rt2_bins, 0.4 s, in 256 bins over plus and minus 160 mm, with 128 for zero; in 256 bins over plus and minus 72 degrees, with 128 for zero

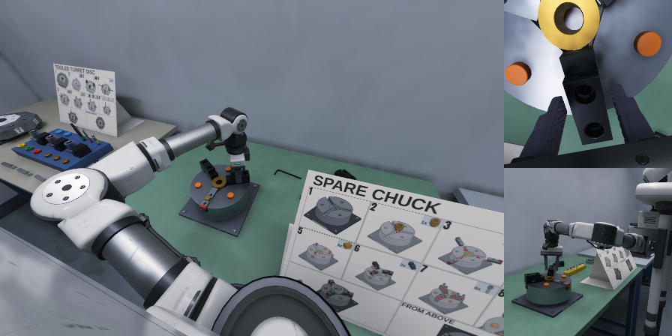R 643 237 148, 0 0 -100, 87 50 0, 47. Base. Camera 247 29 613, 67 25 -70, 35 -94 0

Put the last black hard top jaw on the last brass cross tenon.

0 128 128 156 128 128 128 88 128 128 128
